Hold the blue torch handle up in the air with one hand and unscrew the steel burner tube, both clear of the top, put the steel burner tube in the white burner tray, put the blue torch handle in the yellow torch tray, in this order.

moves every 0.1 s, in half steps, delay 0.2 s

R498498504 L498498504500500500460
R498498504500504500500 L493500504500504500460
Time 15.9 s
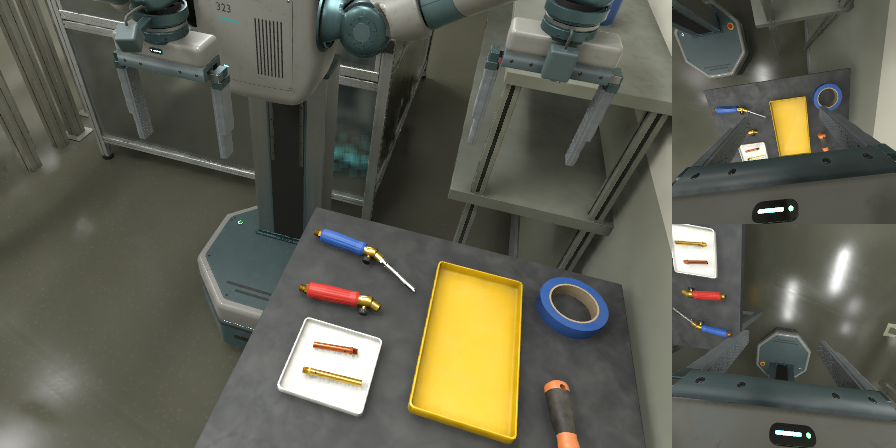C544 R444612403500600500404500530128e369556441 L570600392500600500596500471128e608548467

R500498503500510500500 L486504505500508500460
R499498501500522500500 L472514508499520499474
R499498501500538500500 L454526510499532499500
R497498503500556500500 L433540514499548499500
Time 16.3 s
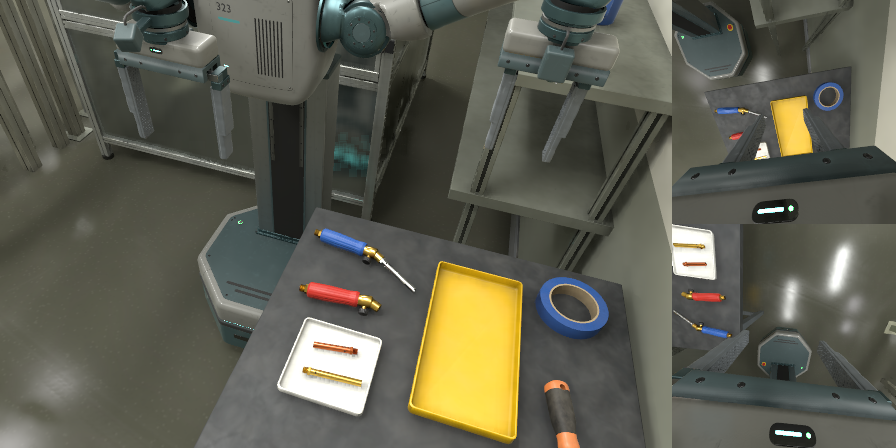C544 R444612403500600500406500535128e369556441 L568601392500600500594500466062e608548466

R497498503499572499500 L416552516500562497500
R497498503499584499500 L405560519500572497500
R498498504500592500500e507470513 L398564520500576497500
R498498504500596500500 L395566523500578497500
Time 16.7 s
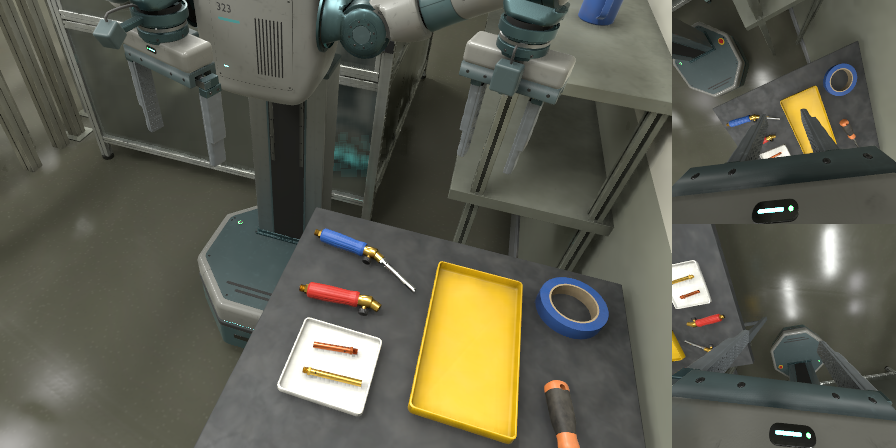C544 R444612402500600500427500568128e369553442 L555610394502600500578498437062e606548461

R500498503500598500500 L393566522501578499500
R500498503500598500500 L393566522501578499500
R499498501499598499500e511468514 L392566520501578499500
R497498503499598499500 L393566522501578499500
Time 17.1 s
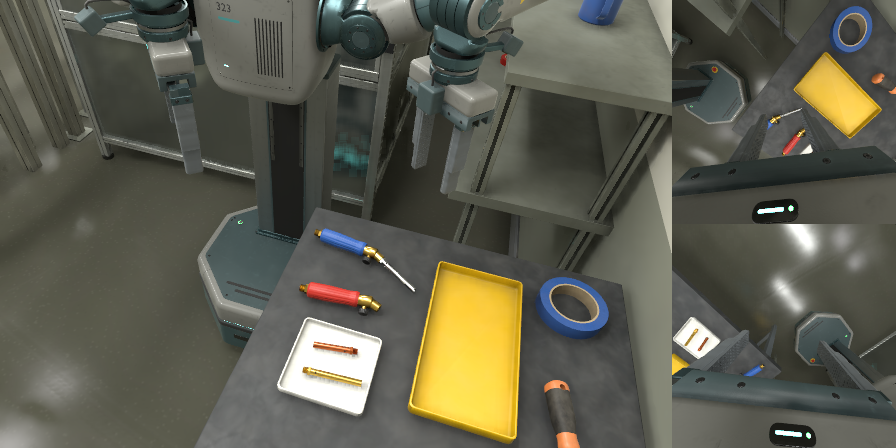C544 R444612403500600500469500595128e370549444 L540620397504600499547497412062e602546455

R497498503499598499500 L393568522501580499500
R498498504500596500500 L401576520501578499500
R500498503500592500500e518468516 L412586518503578497500
R500498503500584500500 L435588513503568500500
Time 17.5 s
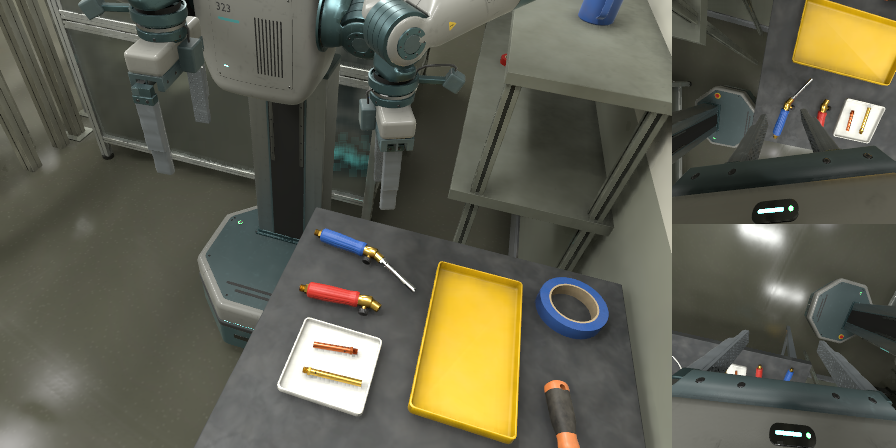C544 R444612403500600500534500594128e372542448 L520634400506600498496498400062e588541439

R500498503500572500500 L459584509503554500500
R500496503500554500500 L479570507501536501500
R500498503500538500500 L490550504
R499498501497522500500 L496528504
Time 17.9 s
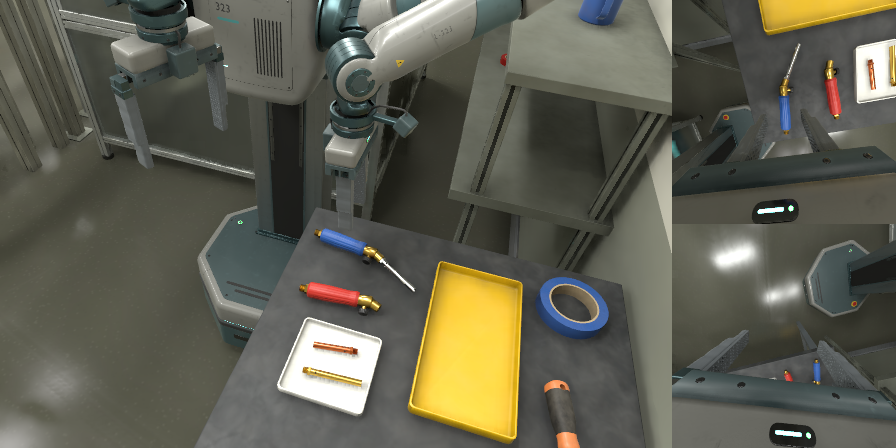C544 R444612403500600501569500573128e374537450 L511647402507600498465500407062e580543430

R497498503
hold
R498498504500500500500
hold
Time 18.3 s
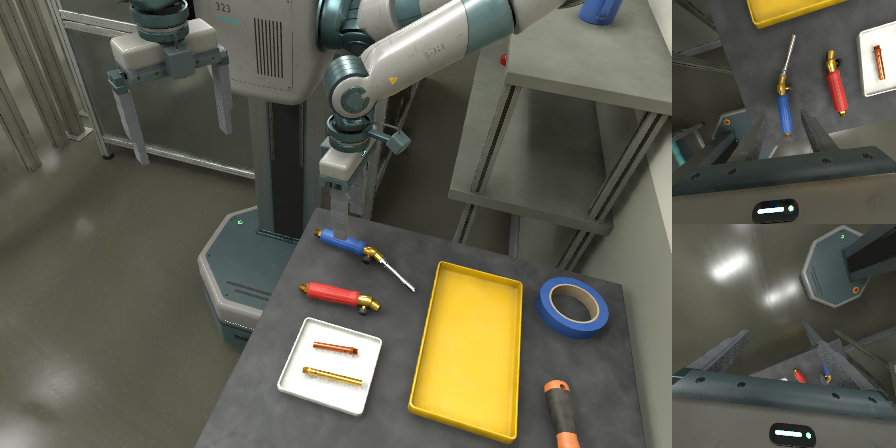C544 R444612403500600500578500563128e374536451 L511652402506600497459500409062e578545426

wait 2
R497498503 L499498501
R497496506 L498496504
hold
R497496506
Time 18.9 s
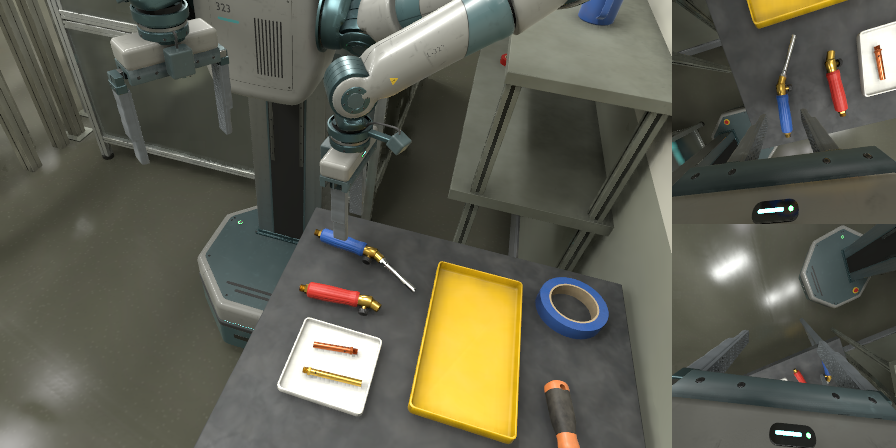C544 R444612403500600500578500563128e374536451 L511652402506600497460500409062e578545426

hold
hold
hold
L497506503
L496516501
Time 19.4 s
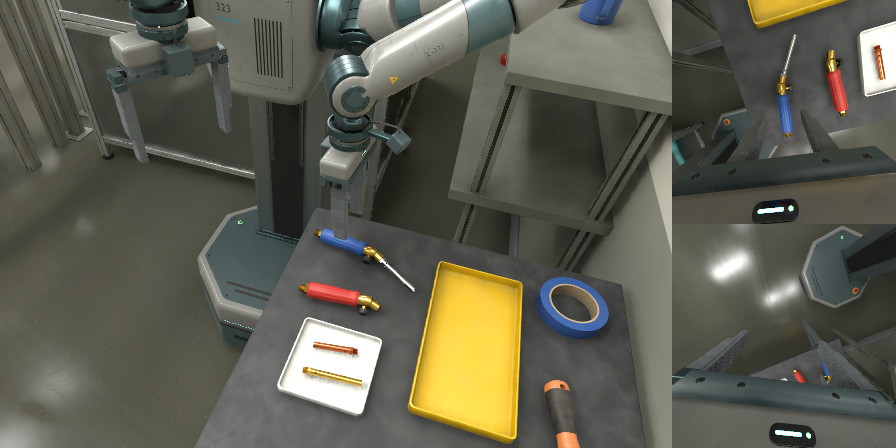C544 R444612403500600500578500563128e374535451 L511652402506600497460500409062e578545426

L496536501499502499500
L494552500e482526467
L496560501
L497556503
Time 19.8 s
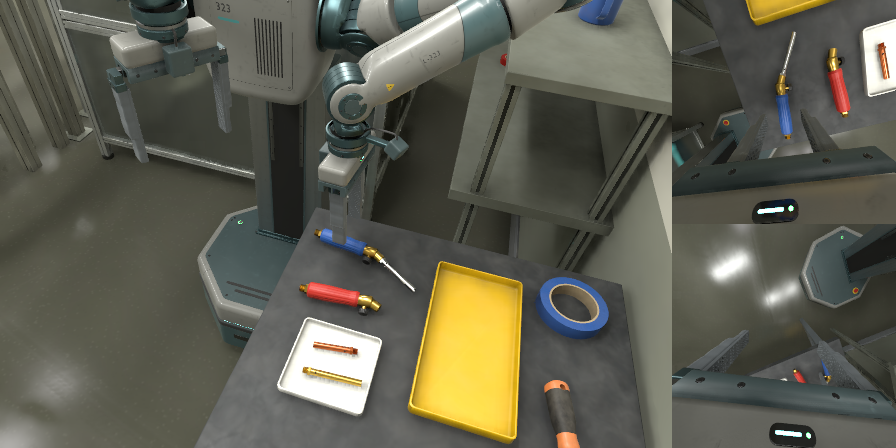C544 R444612403500600500578500563128e374535451 L510657402507600497459500409062e576547423

L498544504
L498530504
L497516503
hold
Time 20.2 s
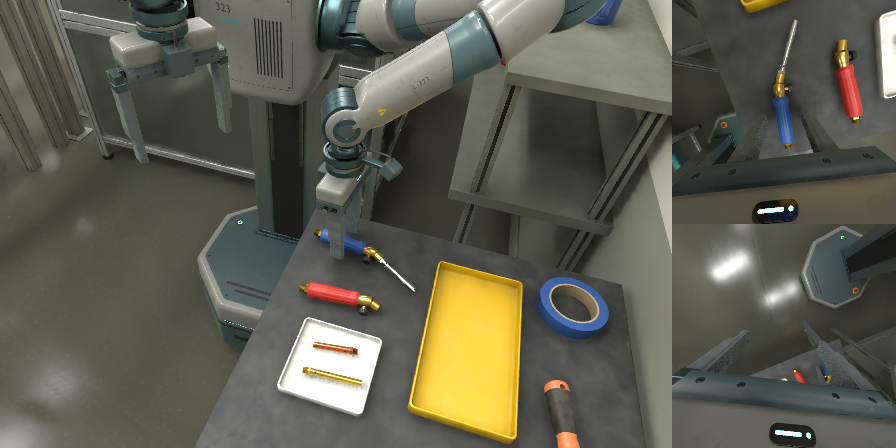C544 R444612403500600500578500563128e374535451 L510666402507600497459500409062e574551419

hold
hold
L500498503500500500460
L500498503500500500460
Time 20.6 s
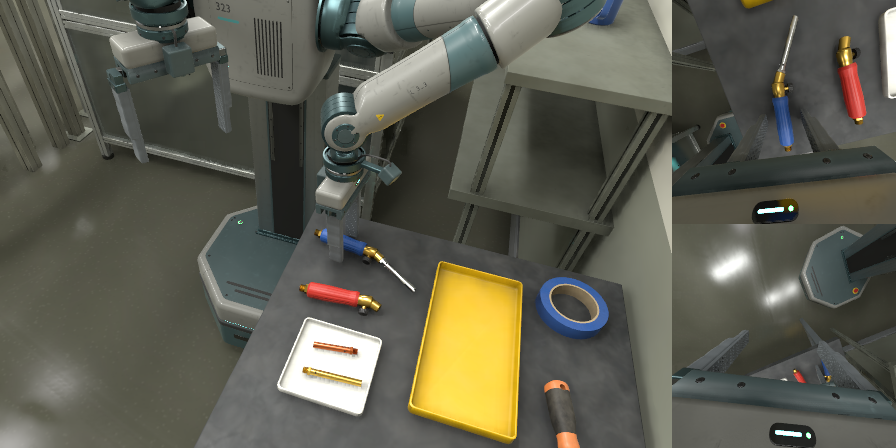C544 R444612403500600500578500563128e374535451 L510667402507600497459500409062e574551418

L499498501500500500460
L499498501500500500490
L499498501500500500490
L499498501500500500490
hold
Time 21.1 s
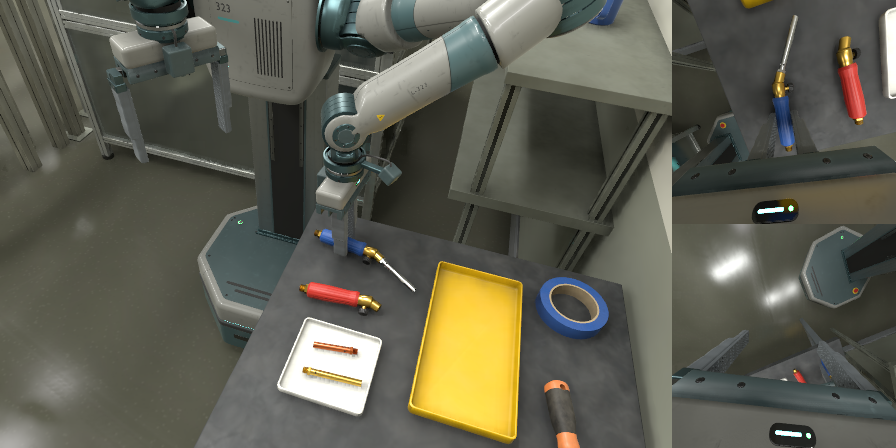C544 R444612403500600500578500563128e374535451 L510667402507600497459500409026e574552418

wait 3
R500498503500502500460 L500488503
R501498501500506497460 L500476503
R501494499500514497460 L500456503499494501500
R503492497500520494460 L497442503500486503500
R506490494500530492460 L496444501498466507500
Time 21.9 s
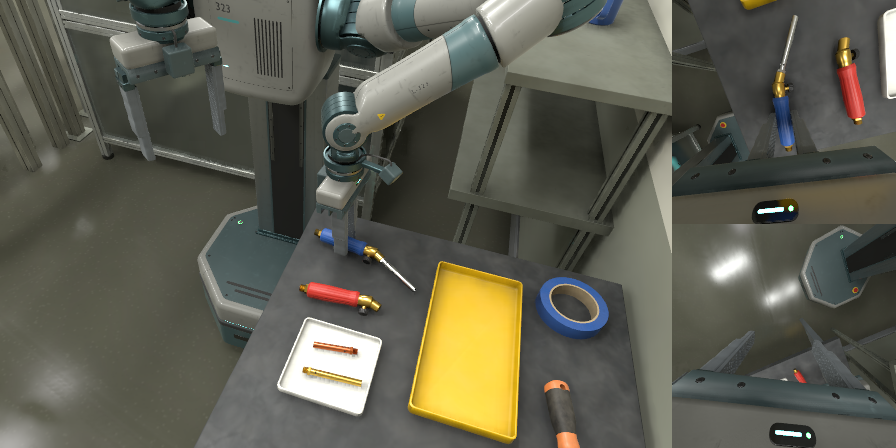C544 R444612403500600500579500561083e374535451 L510665402506600497459500409026e575550420

R509488492500538489476 L496456501498446513500
R512486489502546487500 L496470501501430516500e538506528
R513484488503552486500 L496476501502424517500e538510525
R514484486506558483500 L497476500502424517500e535512525
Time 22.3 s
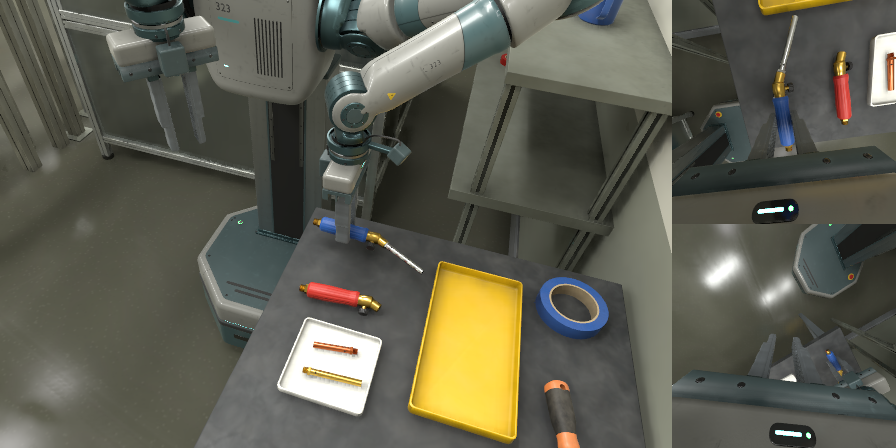C544 R445611401505600500589495546030e374535452 L510657402502600497480498402026e580548426

R513482485506560483500 L497476500504424516500
R513482485507562482500 L497476500507424516500
R515480483509562480500e498492507 L497476500508424517500
R515482483510562482500 L497476497511424517500
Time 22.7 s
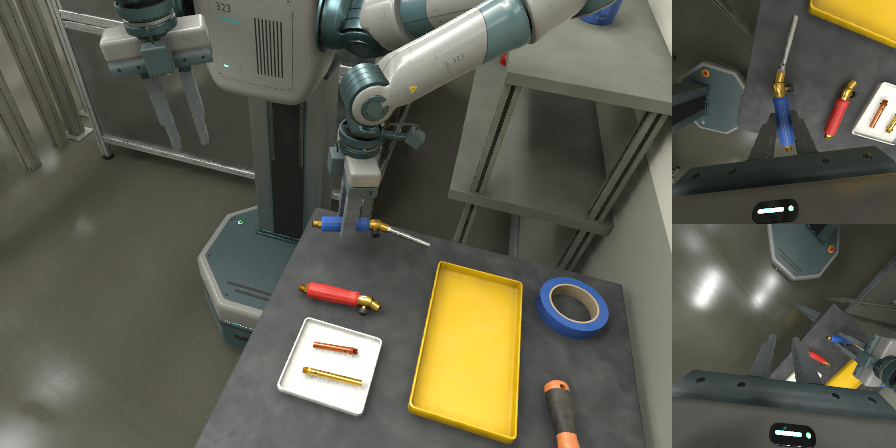C544 R448608398515599500598486513030e373534453 L509653401492600498526500403026e587549431

R515482483513562482500 L499478499512424516500
R516482485515560481500 L499478496515426516500
R516482485516560482500 L500478497515426516500
R516482485517560481500 L499476496518426516500
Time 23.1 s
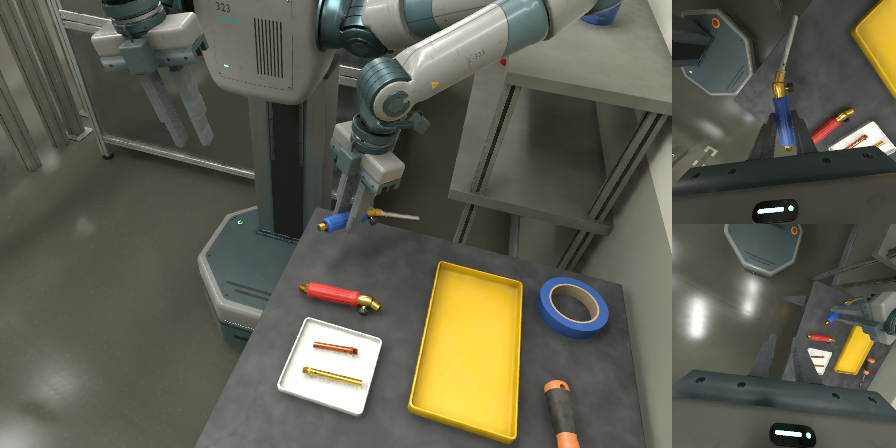C544 R451605395524597499595477480030e373532455 L509650401484599499561509422026e591551434

R517482483519560482500 L502476496518426516500
R519484485522558482500 L503478494521426516500
R520486486522558482500 L503480494524426516500
R522488485523558481500 L502480493525428515500
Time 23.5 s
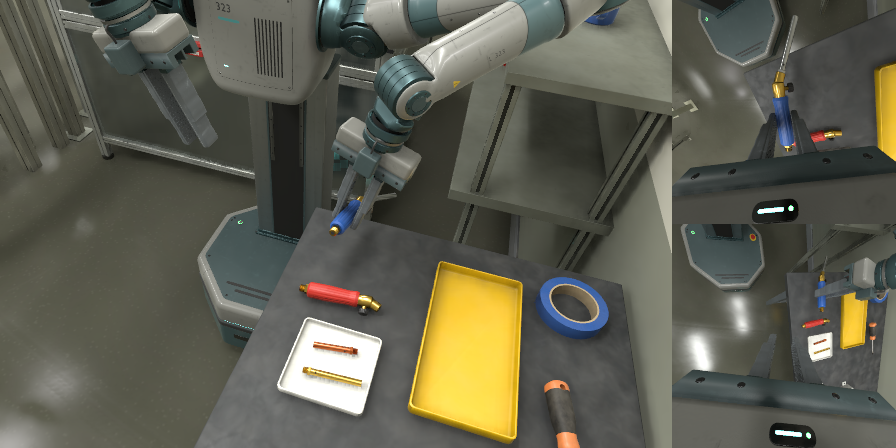C544 R454602392535593499575471441030e373532455 L509647400473596500589525463026e597553441

R522488485526556481500 L502480493527428516500e521516519
R523490486526556481500 L502480493528428515500e521516519
R524492488529556481500 L504480493531428515500
R527494491530554482500 L506482492532430513500
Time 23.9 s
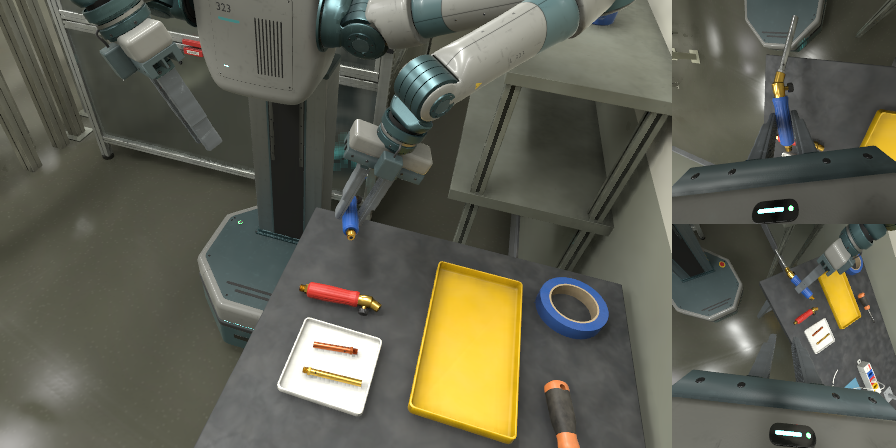C544 R458601389545589499548475416030e373532455 L510644398464593500593536508026e601555445

R527496491532554481500 L506480492534432515500
R526500492533552480500 L504482490534432515500
R527502494534552481500 L504482490536432515500
R527502496534550481500 L504484490538434514500
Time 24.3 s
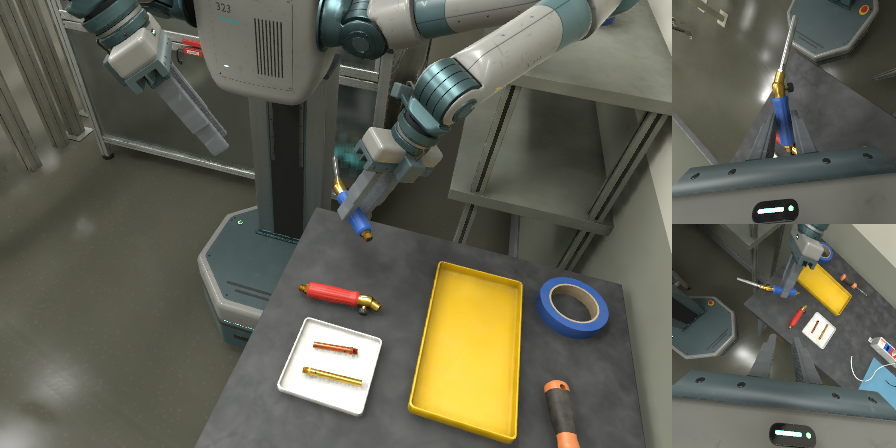C544 R462600387553585498519486403030e374532455 L511641396457590501580538547026e603556447

R527504496537550481500 L507484490539434515500
R526504498537550481500e507506493 L507484490542434515500
R526506498540548481500e509506492 L507484490542436515500
R525506501540546481500 L506484489544438514500
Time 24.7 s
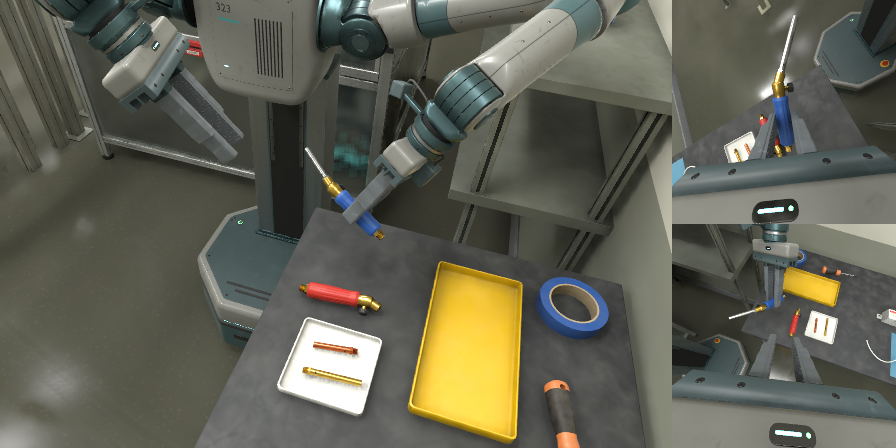C544 R467601385561579498488507401030e374533454 L512639394448586502550529582026e605557450

R525508501541546480500 L506484489546438514500e507510504
R523510501543544481500 L507486487548440512500e514528503
R523510501544544480500 L509486489548442512500e523546503
R524508502544542480500 L509488492544448514500e521546505
